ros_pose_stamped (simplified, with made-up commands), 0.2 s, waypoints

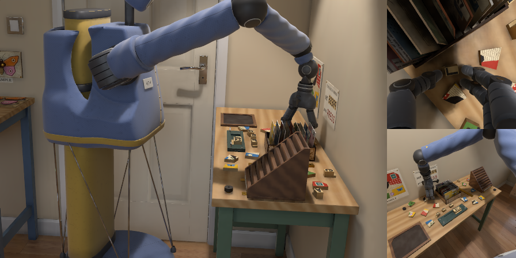R 762 58 858, -6 -6 -100, -90 43 3, 38, tips 0 -31 176, 15 30 178, -15 30 178. Base. Camera 824 -1874 1414, -24 93 -28, 97 26 3
pose: {position: {x: 0.7624, y: 0.0584, z: 0.8584}, orientation: {x: 0.533, y: -0.845, z: 0.009, w: 0.041}}
gripper: {position: 0.0382}
thumb: {thumb_x: 0.0000, thumb_y: -0.0309, thumb_z: 0.1762}
index: {index_x: 0.0152, index_y: 0.0299, index_z: 0.1776}
middle: {middle_x: -0.0152, middle_y: 0.0297, middle_z: 0.1777}
base: {forward: 0.0000, left: 0.0000, turn_left: 0.000}

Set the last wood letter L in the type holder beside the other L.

pose: {position: {x: 0.7622, y: 0.0587, z: 0.8515}, orientation: {x: 0.533, y: -0.845, z: 0.009, w: 0.040}}
gripper: {position: 0.0383}
thumb: {thumb_x: 0.0000, thumb_y: -0.0306, thumb_z: 0.1763}
index: {index_x: 0.0152, index_y: 0.0305, index_z: 0.1773}
middle: {middle_x: -0.0152, middle_y: 0.0294, middle_z: 0.1778}
base: {forward: 0.0000, left: -0.0001, turn_left: 0.000}
